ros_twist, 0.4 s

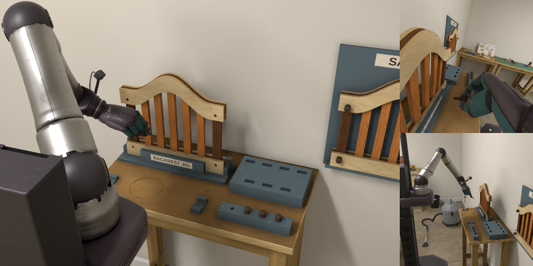R 524 105 1000, 39 -34 -86, -17 -94 29, 4, tips 15 34 124, 16 62 125, 7 45 63, -10 42 56, -22 42 51. Base. Camera -539 -475 1761, 79 29 -54, 34 -94 -2

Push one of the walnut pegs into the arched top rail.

twist: {linear: {x: 0.046, y: 0.186, z: 0.057}, angular: {x: -0.19, y: -0.86, z: 0.51}}
gripper: {position: 0.000}
thumb: {thumb_x: 0.000, thumb_y: 0.000, thumb_z: 0.000}
index: {index_x: 0.000, index_y: 0.000, index_z: 0.000}
middle: {middle_x: 0.000, middle_y: 0.000, middle_z: 0.000}
ring: {ring_x: 0.000, ring_y: 0.000, ring_z: 0.000}
little: {little_x: 0.000, little_y: 0.000, little_z: 0.000}
cmd_vel: {linear: {x: 0.000, y: 0.000}, angular: {z: 0.000}}
